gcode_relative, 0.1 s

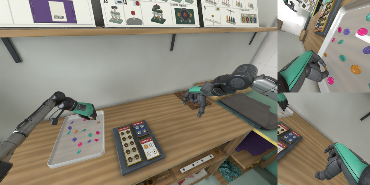R 490 -288 201, 0 -1 -100, 97 26 0, 49, tips 15 3 125, 15 91 125, 6 43 74, -10 40 66, -22 39 60. L 646 225 19, 35 -3 -94, 10 100 0, 7, tips 15 -32 124, 15 -64 126, 7 -44 72, -10 -40 64, -22 -39 58. Base. Head -6 26. Camera 145 -10 521, 83 -9 -54, -10 -99 1

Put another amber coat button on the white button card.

T1 G91 G1 X0.0 Y0.0 Z0.0 A0.0 B0.0 C0.0 S49.6
T2 G91 G1 X0.0 Y0.0 Z7.0 A0.0 B0.0 C0.0 S3.8
